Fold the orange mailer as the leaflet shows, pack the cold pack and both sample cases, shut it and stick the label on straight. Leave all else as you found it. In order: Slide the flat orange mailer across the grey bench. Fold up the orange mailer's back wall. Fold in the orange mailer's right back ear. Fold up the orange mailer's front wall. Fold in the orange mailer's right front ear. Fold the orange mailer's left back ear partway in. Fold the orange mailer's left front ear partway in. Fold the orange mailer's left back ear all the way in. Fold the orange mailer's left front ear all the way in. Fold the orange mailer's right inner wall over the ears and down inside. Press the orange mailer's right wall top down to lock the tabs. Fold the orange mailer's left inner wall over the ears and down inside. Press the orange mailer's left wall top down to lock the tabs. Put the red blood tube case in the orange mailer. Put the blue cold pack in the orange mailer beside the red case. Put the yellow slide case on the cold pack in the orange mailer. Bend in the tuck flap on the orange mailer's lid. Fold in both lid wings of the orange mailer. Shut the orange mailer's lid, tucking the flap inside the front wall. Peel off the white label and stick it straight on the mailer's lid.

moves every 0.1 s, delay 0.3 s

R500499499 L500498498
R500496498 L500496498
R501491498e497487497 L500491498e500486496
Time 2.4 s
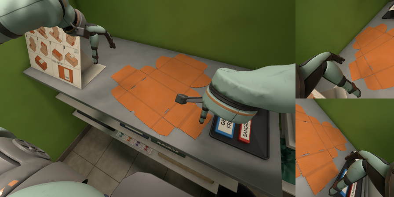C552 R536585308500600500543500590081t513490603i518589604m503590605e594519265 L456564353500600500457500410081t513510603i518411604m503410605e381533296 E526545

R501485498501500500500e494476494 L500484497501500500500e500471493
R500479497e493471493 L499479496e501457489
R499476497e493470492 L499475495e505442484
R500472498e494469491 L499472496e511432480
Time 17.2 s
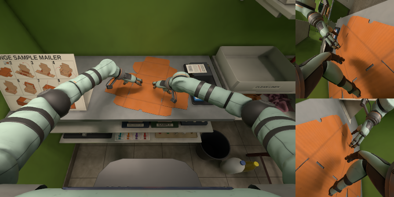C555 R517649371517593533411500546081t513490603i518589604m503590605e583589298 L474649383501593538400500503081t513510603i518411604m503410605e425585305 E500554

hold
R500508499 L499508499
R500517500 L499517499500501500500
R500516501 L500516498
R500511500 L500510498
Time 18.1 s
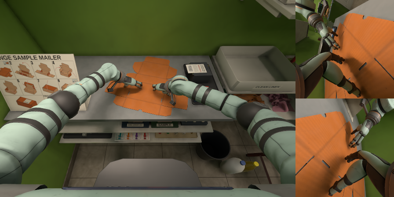C555 R517656372517593533411500546081t513490603i518589604m503590605e579592298 L474656383501593537400500504081t513510603i518411604m503410605e432587305 E500554

R500500484500495500500 L498500475500495501500
R501500481500494499500 L498500471500494500500i503501501
R502500479500493499500i502498501 L499500468499494500500
R502500478500492500500 L499500465499493500500i503502501e468497489
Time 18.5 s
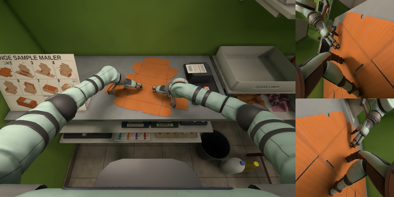C555 R517658370516593534410499544081t512490603i516590604m503590605e580593297 L473658380500593538400500501081t512510603i516410604m503410605e426589303 E500554

R501500477499492500500i503498501 L499501463500493500500e471497488
R501500475499492500500t501499500i503498501 L500501462499493500500e475503484
R501500475500492500500t502499500 L500501461499493501500i503502501
R500501476500492499500 L500501462499493501500i503502501
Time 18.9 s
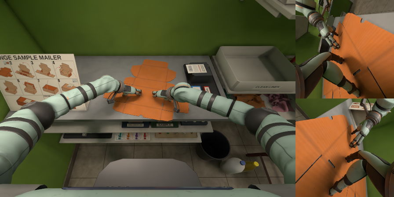C555 R518658362512593536406499534081t512490603i517590604m503590605e587593294 L473658367496593538400500490081t512510603i517410604m503410605e410590297 E500554

R500500476499492499500i502497501 L500501463499493500500
R500501476499492499500 L499501465500493500500
R500501479499492499500 L500501467500493501500t501500500i503503501
R501501480499493499500t501501500 L500500470499493501500i503503501
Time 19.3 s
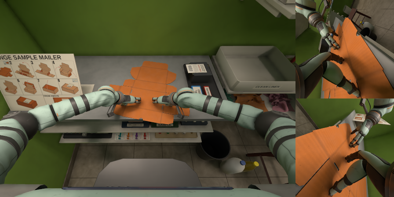C555 R518658352508592537403499523081t513489603i517590604m503590605e592593291 L473658352492593537402500479081t512511603i517410604m503410605e400593288 E500554

R500501483500494500500 L500500475499495501500
R500501486500495499500t500501500i503497501 L500501479500496501500i503504502
R501501491 L500501487
R501501496499499499500
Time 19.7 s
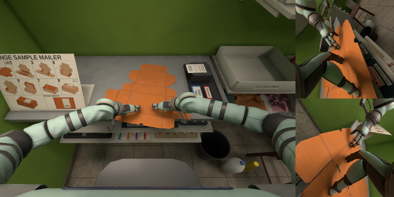C555 R517658343504593537401499513081t513489603i517590604m503590605e597591289 L472658338489593536405501468081t512510603i518410604m503410605e396601277 E500554

hold
Ri504496502 Li502504501
hold
hold
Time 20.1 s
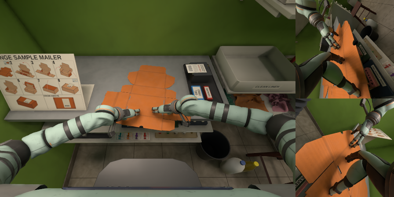C555 R517658340502593538400499508081t513490603i517590604m503590605e598591288 L472658333487593535406501465081t513511603i519411604m503410605e396603272 E500554

R500501498i504495501 L499501497
R501501496500498499500 L500501492499498501500i501502501
R502501493500496499500t501500499 L502501486499496501500
R503501491500494499500i503495502 L504501481500494501500
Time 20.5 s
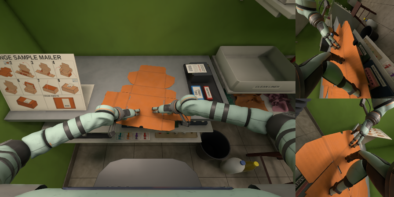C555 R517658340502593537400499508081t513490603i518590604m503590605e598591288 L473658333488593535406501465081t513511603i518412605m503410605e396603272 E500554

R504501489500493499500 L505501478500493501500
R504501488500492498500t501502501 L506501476499493501500i503502501
R504501488500491498500t501503501i502494501 L506501476499493501500
R504501489500492499500t500502501 L506501477500493501500i503501501
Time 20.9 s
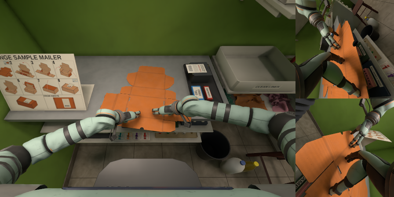C555 R518658337500593538400498503081t513490602i518590604m503590605e600589288 L474658329486593535409501460081t513511603i517412604m503410605e397607267 E500554

R503502490499493499500t499500501i502493502 L505500478500493501500
R503502492500493498500i502493502 L505500481499494501500
R503502493500495498500t501499500i501492502 L504500486499495501500i502501500
R502501495500497499500t501499499i501491502 L502499492
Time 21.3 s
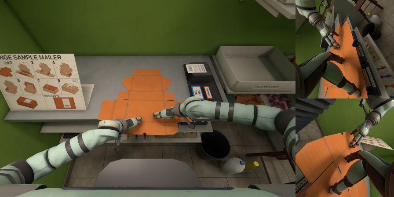C555 R519657334496592538400499493081t514491603i518588604m503590605e602585290 L476658320482593533413501451081t513511603i517411604m503410605e400613257 E500554

Rt502499499i501491502 L501498496500499500500i501498499
Ri501491502 Li500496499
Rt502501500i501490502 Li499495498
Rt502503501i501489502 Li498496499
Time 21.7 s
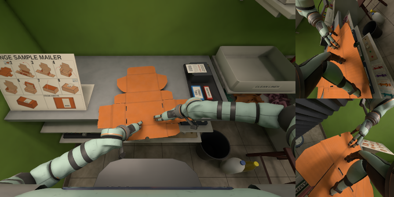C555 R519658331493592537401499485081t511490603i518586605m503590605e602582291 L477658314479593531417500444081t513511603i520415606m503410605e404616251 E500554

Rt502504501
Rt502504502i501490502 L501499500
R502502500t502505502
Rt502504501
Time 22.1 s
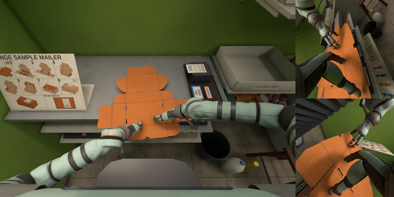C555 R519657330493592537401499484081t513490603i518584605m503590605e603582291 L477658313479593530418500443081t513510603i519413605m503410605e404616251 E500554

L500498500
hold
L500499500
Rt502502500
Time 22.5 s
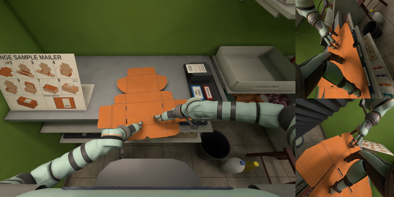C555 R519657330493592537401499484081t513492604i518583606m503590605e602582291 L478658313479593531418500443081t513510603i518411604m503410605e404616251 E500554

hold
hold
R501503498500502499500t501501500 L498499501500502500500
R500503496500504499500 L496499503500504500500
R499502495500506499500 L495499504500506500500
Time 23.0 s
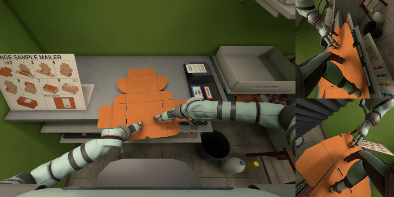C555 R519657330493592537401499484081t513493603i518583606m503590605e602582291 L478658314479593531418500443081t513510603i518411604m503410605e404616251 E500554

R499502495500507499500 L495499504500507500500
R499502495500506499500t503500500 L495498504500506500500
R499501495500505499500 L496498503500505500500
Rt500498500
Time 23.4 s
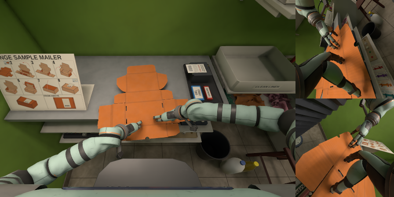C555 R519657329495593537401499490079t513493603i517581606m503590605e603585288 L476658315480593532415500448081t513510603i518411604m503410605e401614253 E500554

R500500499500501499500t498497500i500498500 L499499500
R501500499t498496500
Ri500499500
hold
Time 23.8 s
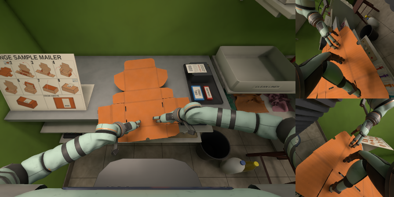C555 R518658328498593537400499497078t515493603i518577607m503590605e603589285 L474658316483593533411500454081t513510603i518411604m503410605e397611257 E500554

hold
Ri500499500
Ri500500501
hold
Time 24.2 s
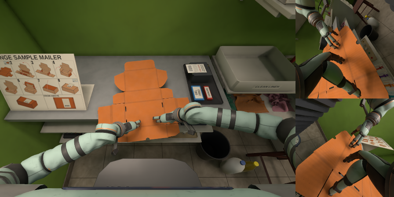C555 R518658328498593537400499497081t513489603i518577607m503590605e603590285 L474658316483593533411500454081t513510603i518411604m503410605e397611257 E500554

Ri500502499
Ri500504498
Ri500506498
Ri500509497
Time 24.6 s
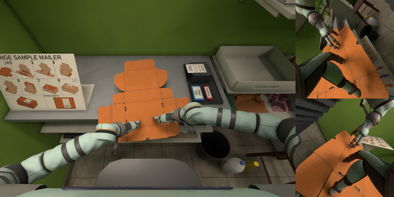C555 R518658328498593537400499497081t513489603i518577607m503590605e603589285 L474658316483593533411500454081t513510603i518411604m503410605e397611257 E500554

Ri501511497
Ri501512496
Ri501511496
Ri501510496
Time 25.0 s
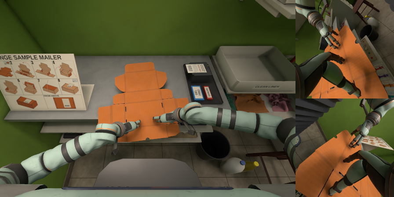C555 R518658328498593537400499497081t513489603i517578607m503590605e603589285 L474658316483593533411500454081t513510603i518411604m503410605e397611257 E500554

Ri501509496
Ri502509496
hold
hold
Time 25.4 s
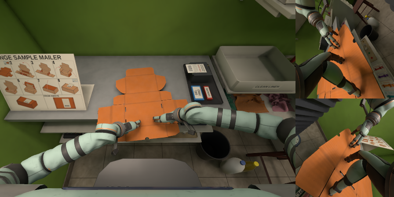C555 R518658328498593537400499497081t513489603i517586605m503590605e603589284 L474658316483593533411500454081t513510603i518411604m503410605e397611257 E500554

hold
Rt500501500i501504498
Ri501503498
hold
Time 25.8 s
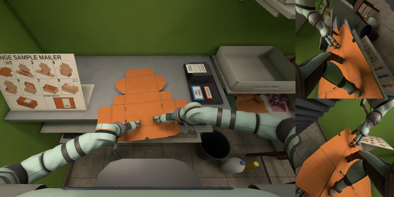C555 R519658328499593537400500497081t513489603i518591603m503590605e603590284 L474658316483593533411500454081t513510603i518411604m503410605e397611257 E500554

Ri501502499
hold
Ri501502499
Ri501502499
Rt500501500 L500498499
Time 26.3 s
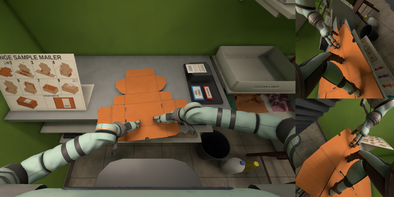C555 R518658328499593537400500497081t513489603i518591603m503590605e603590284 L474658316483593533411500454081t513510603i518411604m503410605e397611257 E500554

R500498499i501501499 L500497499
R500497499 L500497499
R500497499 L500497499
R500497499 L500496499
R500496499t500499500 L500496499
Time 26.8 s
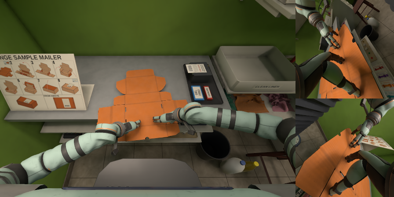C555 R518658328498593537400500497081t513490603i518590604m503590605e603590284 L474658316483593533411500454081t513510603i518411604m503410605e397611257 E500554

R500496499 L500496499
R500496499i500501499 L500496499
R500494500i499501500 L500494501500501500500
R500490505 L499490509
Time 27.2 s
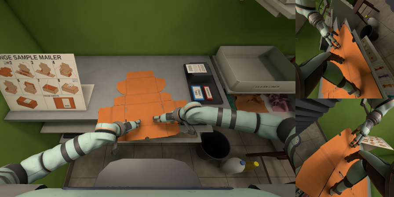C555 R518657327499593537400500497081t513490603i518589604m503590605e603589284 L474657316483593533411500454081t513510603i518411604m503410605e397611257 E500554

R498488512500502500500 L497489518500502500500
R495492521500505500500 L494493529500505500500
R493497528500507500500 L491497538500507500500
R492499532500508500500 L490499542500508500500
